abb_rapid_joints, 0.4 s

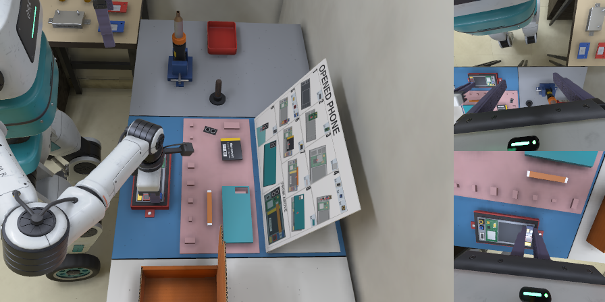R joints 98 64 -118 123 -99 71 68, 360 -282 43, 0 -1 -100, -14 -99 1, 17. L joints 109 31 -77 124 -63 99 -83, 292 90 285, 0 0 -100, 0 100 0, 128. Torso joints 367. Base. Camera 398 -758 981, 15 52 -84, 98 -17 7
T_ROB_R: MoveAbsJ [98.4,64.5,-118.4,123.2,-98.8,71.0,67.6], vmax, fine, tool0;
T_ROB_R: g_MoveTo 17.1;
T_ROB_L: MoveAbsJ [109.4,31.2,-77.1,123.8,-63.1,98.9,-83.2], vmax, fine, tool0;
T_ROB_L: g_MoveTo 128.0;
Set_torso [367.3];
Set_base [0.0,0.0,0.0];

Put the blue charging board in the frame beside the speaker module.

T_ROB_R: MoveAbsJ [98.0,64.5,-118.5,123.0,-99.1,70.6,67.5], vmax, fine, tool0;
T_ROB_R: g_MoveTo 11.0;
Set_base [-0.2,0.0,0.0];
